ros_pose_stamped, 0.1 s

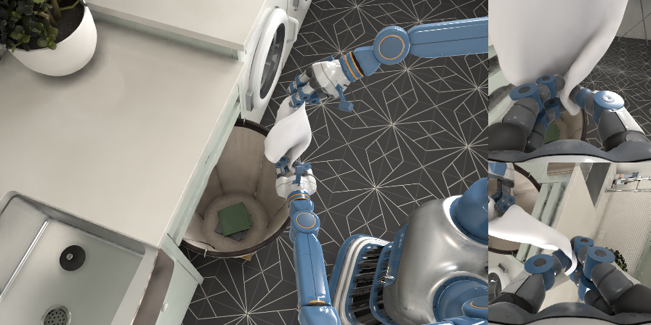R 562 -143 1148, 70 44 -57, 48 30 82, 0, tips 0 -7 116, 16 9 120, -19 7 119. L 543 -93 883, 40 -85 -34, -91 -42 0, 2, tips 0 11 113, 16 -15 116, -18 -13 114. Camera 467 377 1898, 19 -39 -90, -93 -36 -4
right_pose: {position: {x: 0.5615, y: -0.1427, z: 1.1477}, orientation: {x: 0.430, y: 0.775, z: 0.405, w: 0.224}}
right_gripper: {position: 0.0000}
right_thumb: {thumb_x: 0.0000, thumb_y: -0.0068, thumb_z: 0.1158}
right_index: {index_x: 0.0164, index_y: 0.0095, index_z: 0.1202}
right_middle: {middle_x: -0.0193, middle_y: 0.0070, middle_z: 0.1191}
left_pose: {position: {x: 0.5432, y: -0.0932, z: 0.8827}, orientation: {x: 0.691, y: -0.438, z: 0.484, w: 0.310}}
left_gripper: {position: 0.0019}
left_thumb: {thumb_x: 0.0000, thumb_y: 0.0109, thumb_z: 0.1128}
left_index: {index_x: 0.0164, index_y: -0.0147, index_z: 0.1163}
left_middle: {middle_x: -0.0176, middle_y: -0.0126, middle_z: 0.1141}

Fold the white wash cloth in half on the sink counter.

right_pose: {position: {x: 0.5615, y: -0.1428, z: 1.1478}, orientation: {x: 0.430, y: 0.775, z: 0.405, w: 0.225}}
right_thumb: {thumb_x: 0.0000, thumb_y: 0.0087, thumb_z: 0.1041}
right_index: {index_x: 0.0148, index_y: -0.0059, index_z: 0.1111}
right_middle: {middle_x: -0.0148, middle_y: -0.0057, middle_z: 0.1111}
left_pose: {position: {x: 0.5432, y: -0.0932, z: 0.8828}, orientation: {x: 0.690, y: -0.439, z: 0.485, w: 0.310}}
left_gripper: {position: 0.0000}
left_thumb: {thumb_x: 0.0000, thumb_y: 0.0029, thumb_z: 0.1072}
left_index: {index_x: 0.0152, index_y: -0.0053, index_z: 0.1104}
left_middle: {middle_x: -0.0152, middle_y: -0.0066, middle_z: 0.1112}
